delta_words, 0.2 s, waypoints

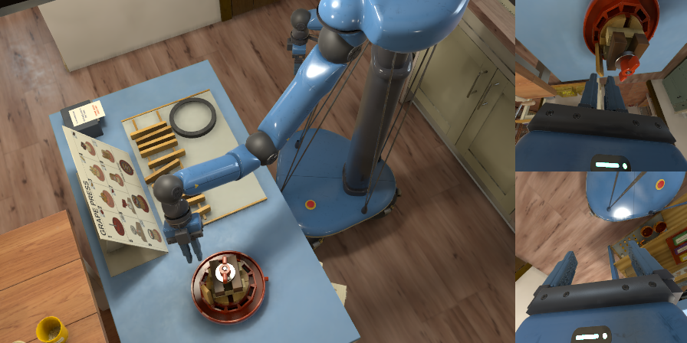R 131 1566 1423, 0 100 0, -7 0 -100, 94. L -195 1342 529, 21 87 -45, 97 -15 17, 17. Base. Camera 2355, -2 86 51, 100 2 0

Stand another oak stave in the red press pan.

R right 0 L left 14 down 5 away 50 tipaway 3 cw 21 tipright 5 B500500500
